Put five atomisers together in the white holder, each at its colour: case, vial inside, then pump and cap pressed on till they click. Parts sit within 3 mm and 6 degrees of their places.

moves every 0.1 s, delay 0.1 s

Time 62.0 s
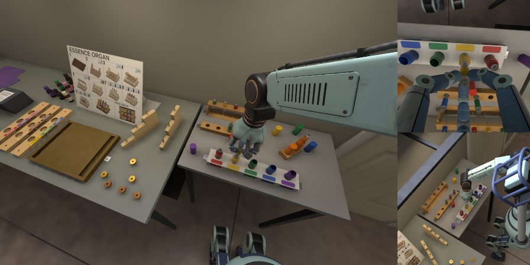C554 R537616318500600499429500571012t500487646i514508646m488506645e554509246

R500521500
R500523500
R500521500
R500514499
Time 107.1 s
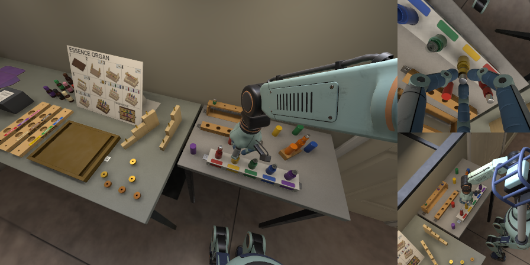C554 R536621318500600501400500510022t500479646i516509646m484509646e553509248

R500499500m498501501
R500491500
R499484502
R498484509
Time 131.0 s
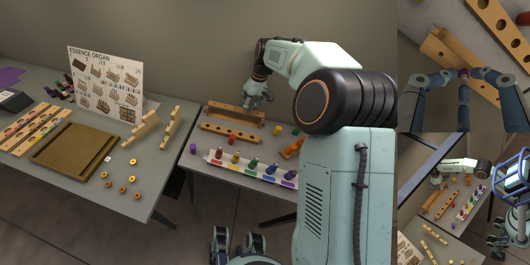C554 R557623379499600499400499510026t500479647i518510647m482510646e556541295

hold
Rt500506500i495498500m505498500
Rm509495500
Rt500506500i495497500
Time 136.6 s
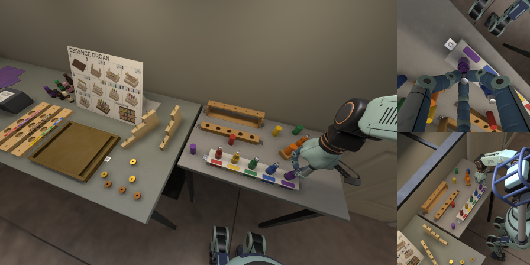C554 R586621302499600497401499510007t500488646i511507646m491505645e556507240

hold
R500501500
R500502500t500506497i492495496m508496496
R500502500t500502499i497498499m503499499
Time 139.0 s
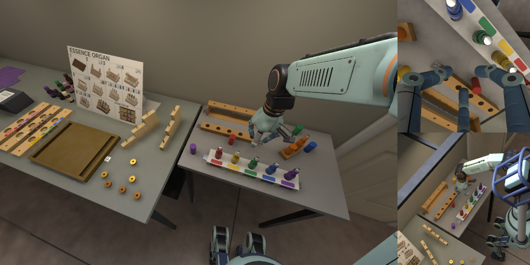C554 R550619333500600498401500510040t500472647i525514646m476514647e554514262

R468521529
R477520521
R486518513
R494510505
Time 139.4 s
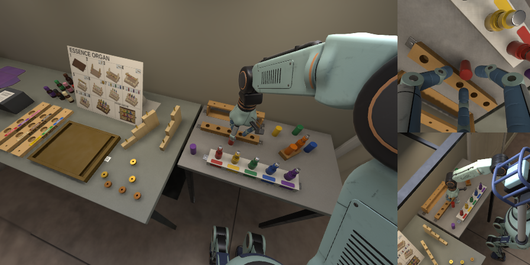C554 R538628344500600498401500510040t500472647i525514646m476514647e550521273

R499503501501500500500
R500500500
hold
R500502500
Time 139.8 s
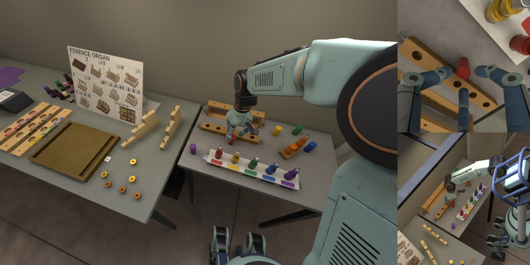C554 R537629345500600499401500510040t500472647i525514646m476514647e550521273

R501506500
R501511500
R500513500
R500513500
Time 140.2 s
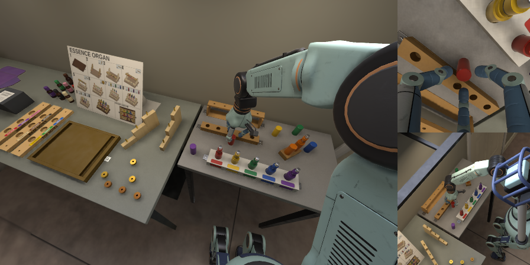C554 R537633345500600499401500510040t500472647i525514646m476514647e550522275

R500509499
R500505500
R500502500
hold
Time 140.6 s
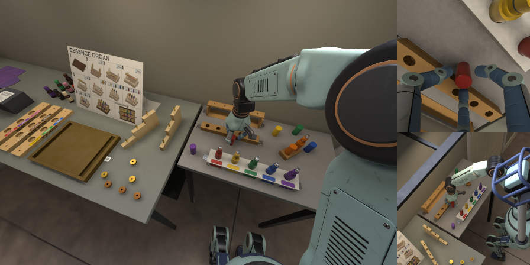C554 R537636345500600499401500510040t500472647i525514646m476514647e550523276

hold
Rt500505500i496498500m505497500
hold
Rt500505500i496498500m505497500
Rt500505500i496498500m505497499
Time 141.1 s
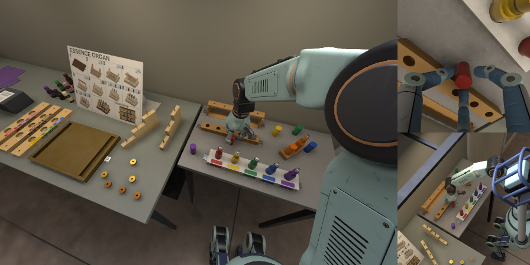C554 R537636345500600499401500510033t500476647i522513647m479512647e550523276

Rt500505500i496498500m505497500
Rt500505500i496497500m505497500
Rt500505500i496497500m502499500
Rt500501500i500499500m502499499
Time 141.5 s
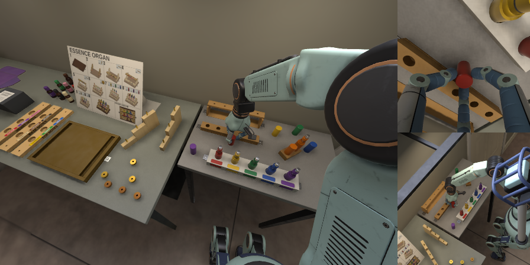C554 R537636345500600499401500510024t500480647i518511647m483510647e550523276

Rt500511495i486492493m515491492
Rt500521488i474485483m527484481
R500499500t500521488i474485483
R500491500i475486484
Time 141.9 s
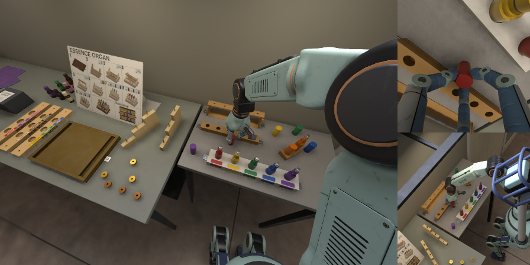C554 R537636345500600499401500510020t500482646i517510646m485509646e550523276

R499482500m525484483
R496472496
R493464490t500519490
R488461484
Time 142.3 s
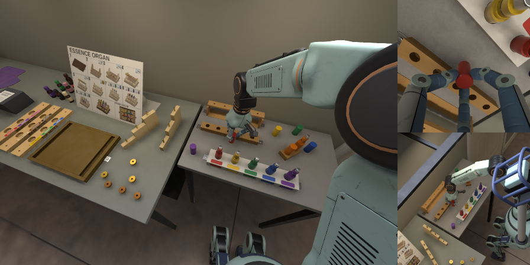C554 R536627343500600499401500510020t500482646i517510646m485509646e550519269

R483463479
R479468474t500522488i472484481m528483480
R477471471t500525485i469483477m531481476
R478477472t500527483i466481473m533479472
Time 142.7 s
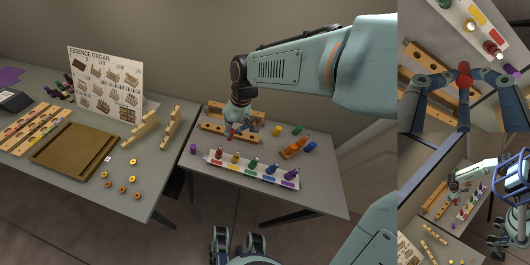C554 R529611334500600499401500510020t500483646i517510646m485509646e550512257

R480485474m533479473
R485495482i467481474
R491502489t500524486i470482478m531481476
R496504495t500522488i472484481m529483480
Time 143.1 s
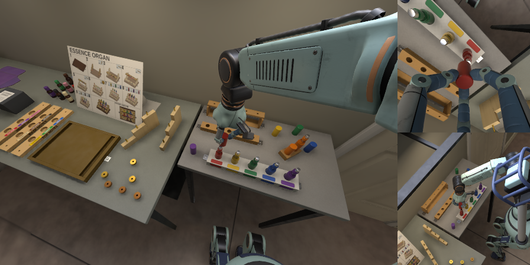C554 R521606324500600499401500510020t500483646i516510646m485509646e551510250

Rt500519490i476486484m525485483
R500500500
Rm525484483
hold
R500504501
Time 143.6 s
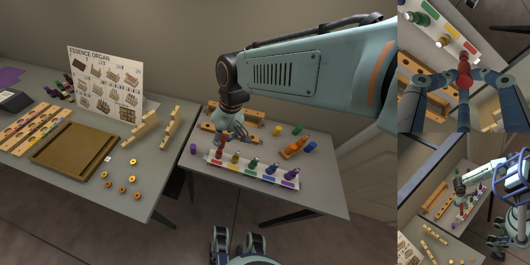C554 R521607323500600499400500510020t500482646i516510646m485509646e551510250

R500508501
R500512501
R500516500501500501500
R500519500
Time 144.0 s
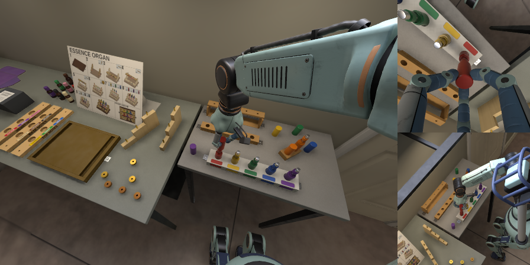C554 R521611323500600499401500510020t500482646i516510646m485509646e550511252

R500519499
R500515500
R500511500
R500511500
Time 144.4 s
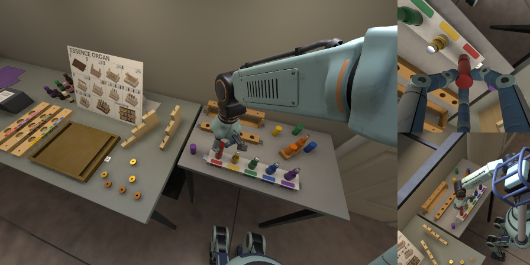C554 R521618323499600499401499510020t500482646i516510646m485509646e549512255

R500512500
R500512500
R500513499t500522488i473484482m529483480
R500514499t500525485i471482479m532482476
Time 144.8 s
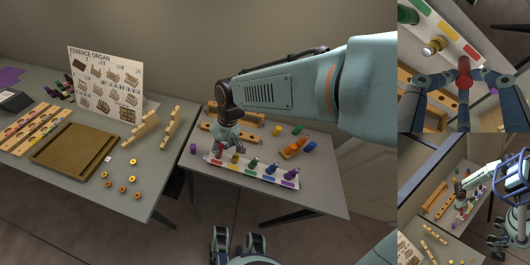C554 R521621324499600500401499510020t500482646i516510645m485509646e549512257

Rt500527484i468481476m534480473
R500506500
R500500500t500527484
R500498500
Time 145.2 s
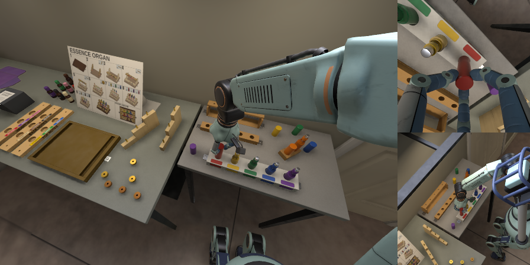C554 R521621324499600500401499510020t500483645i516510645m485509646e549512256

R500496500
R500496500t500522488i473484482m529484480
Rt500519490i476486485m525485483
R500499500
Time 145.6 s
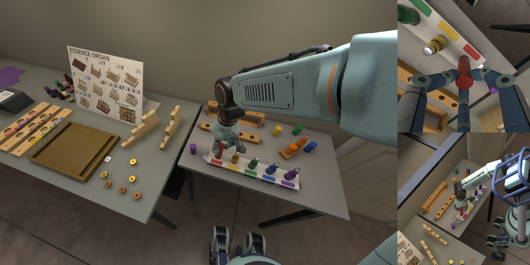C554 R521620323499600499401499510020t500482646i516510645m485509646e549512256

hold
hold
R500501500
R500503500t500515492i481489489m520489488
Rt500505498i493496497m507496497
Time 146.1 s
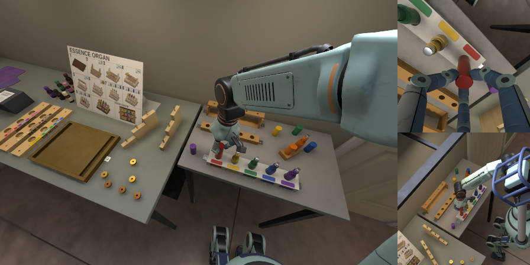C554 R521620323499600499401499510020t500482646i516510645m485509646e549512256

Rt500499500i501500500m499500500
Rt500497500i503502500m497502500
Rt500496500i504503500m496502500
Rt500492500i507504500m492505500
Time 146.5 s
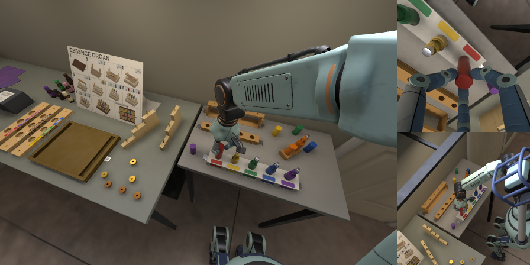C554 R521621323499600499401499510026t500479646i519511646m482510647e549512256

hold
Ri503502501m495503500
hold
hold
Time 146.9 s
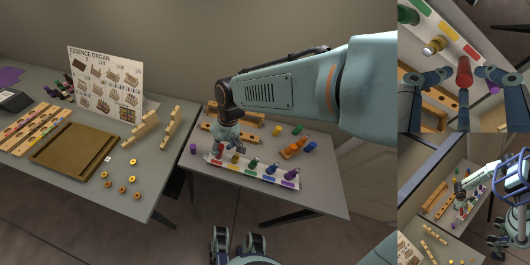C554 R521621323499600499401499510040t500472646i524515647m475514647e549512256

R500498500
R500490500
R501481500
R509479504
R518484509
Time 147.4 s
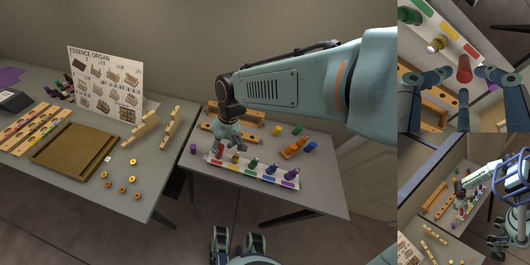C554 R521615324499600499401499510040t500472646i524514647m475514647e550511253

R532492516499500499500
R543499520
R550504523
R551507523
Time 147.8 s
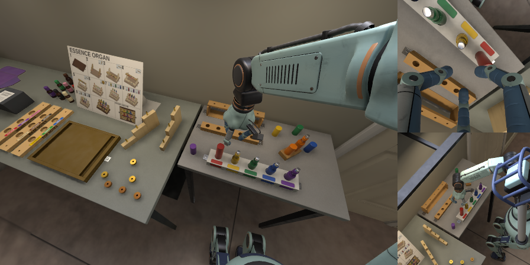C554 R536612331499600498401499510040t500472646i524514647m475514647e553512256

R550509523
R551511524
R550512524
R550514524
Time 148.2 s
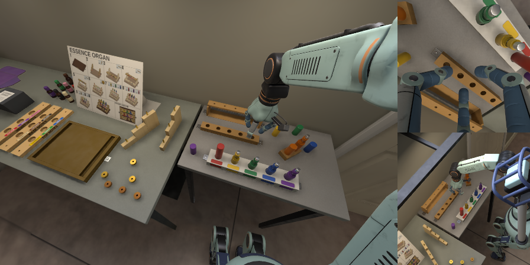C554 R558616341499600498401499510040t500472646i524514647m475514647e557517266

R550515523
R548516522
R547517522
R543517520
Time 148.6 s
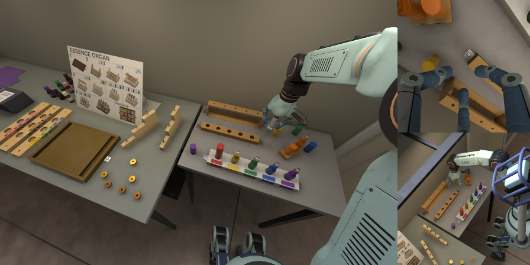C554 R579623351499600498401499510040t500472646i524514647m475514647e565525277

R533516515
R521514510
R510508505
hold
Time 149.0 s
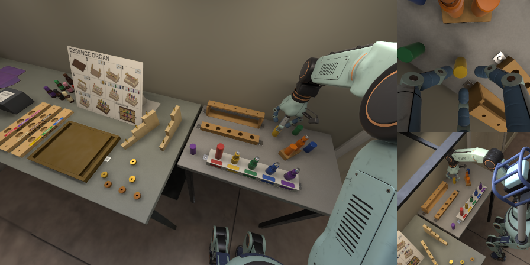C554 R592629357499600499400499510040t500472646i524514647m475514647e569530283

hold
hold
R499506500
R499512500
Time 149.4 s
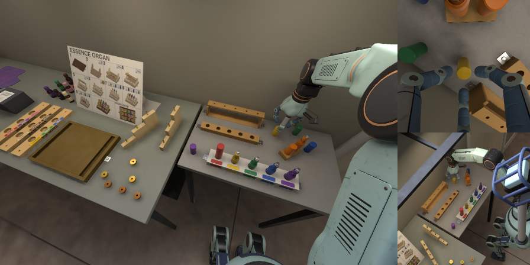C554 R592629358500600499400500510040t500472646i524514647m475514647e569530283

R499514500
R500512500
R500509500
R500506500
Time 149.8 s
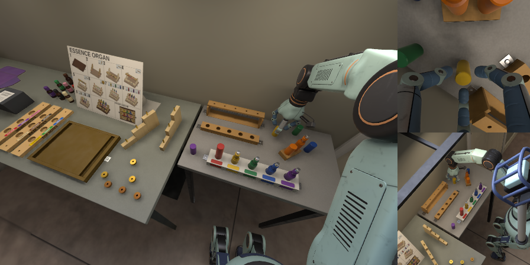C554 R592635358500600499400500510040t500472646i524514647m475514647e570532285

hold
hold
Rt500505500i496497500m504498500
hold
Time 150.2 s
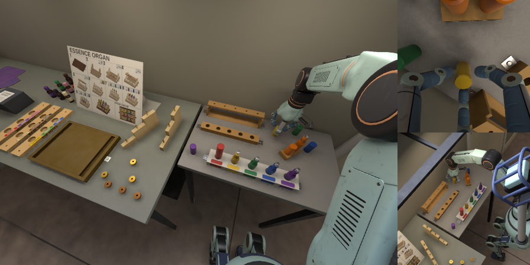C554 R592636358500600499401500510039t500472646i524514647m476514647e570532285

Ri496497500m504498500
Rt500505500i495497500m504498500
Rt500505500i495497500m504498500
Ri495497500m504498500
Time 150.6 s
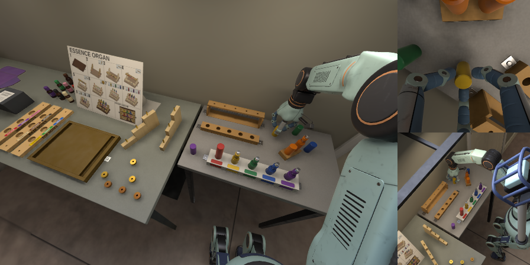C554 R592636358500600499401500510027t500479646i518510647m481511647e570532285

Rt500505500i495497500m504497500
Rt500505498i493496497m507496497
Rt500516492i480488487m520488488
Rt500525484i469482475m532482476
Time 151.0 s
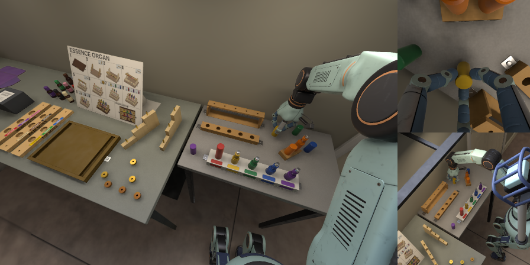C554 R592636358500600499401500510022t500481646i515509647m482510647e570532285

R500499500t500528482i467480472m534481473
R499490499t500527483i468481473
R496480498t500526484i468480474
R486473491
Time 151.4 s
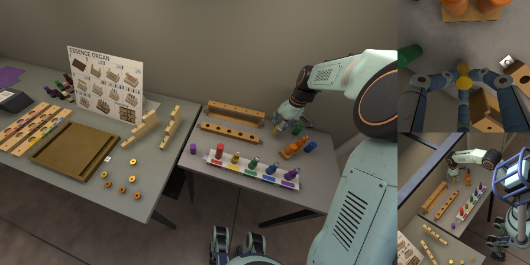C554 R591632357500600499401500510020t500483645i514509646m483510646e569530283

R475470483
R467472476
R462475473
R460475472
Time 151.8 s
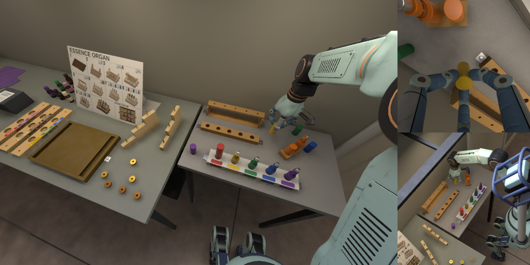C554 R578620348500600499400500510020t500483645i515509646m483510646e562520271

R459477471
R458481470
R457484470
R457485470
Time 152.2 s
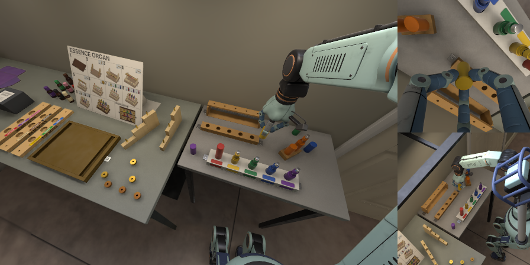C554 R560611334500600500400500510020t500483645i515508646m483510646e556512256

R458486470
R458488470
R462492473
R469497479
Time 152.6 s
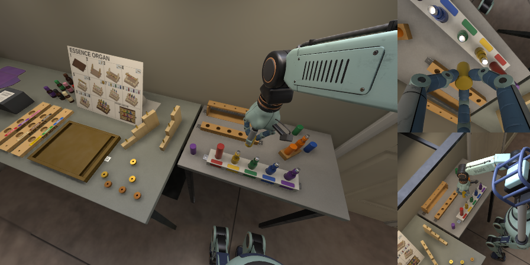C554 R542606321501600499401501510020t500483645i515508646m483510646e555508244

R480501487
R490502494
hold
hold
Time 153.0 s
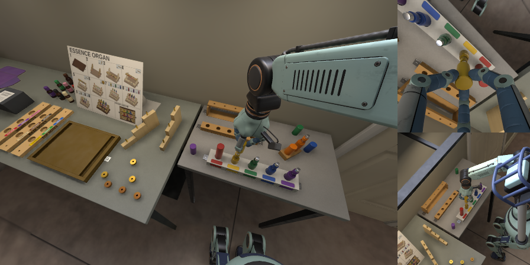C554 R537606318500600499400500510020t500483645i515508646m483510646e555508242

hold
R501505499500500502500
R501511499500500503500
R501516499
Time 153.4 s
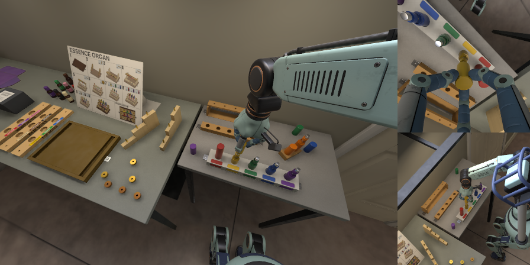C554 R537609317498600499401498510020t500483645i515509646m483510646e555508242

R500518500
R500519500i467482474m532480475
R500519499
R500515500
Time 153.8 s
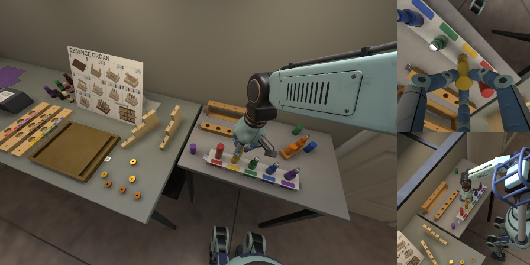C554 R537617317497600499401497510020t500483645i514509646m483509646e554509246

R500511500
R500511500m534482475
R500512500
R500512500i469479474
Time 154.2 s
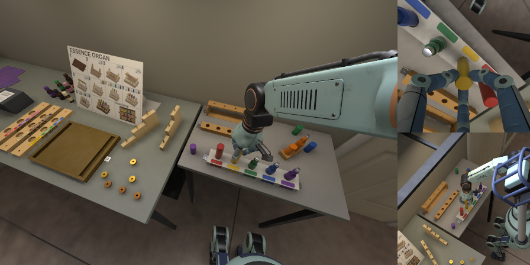C554 R537621318497600499401497510020t500483645i514510646m482509646e554509248

R500513499
R500513499
hold
R500507499
R500501499
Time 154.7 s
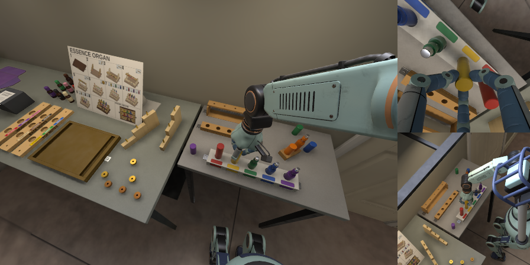C554 R537622318497600500401497510019t500483645i514510645m482509645e554509249

R500498500
R500497500
R500497500
hold
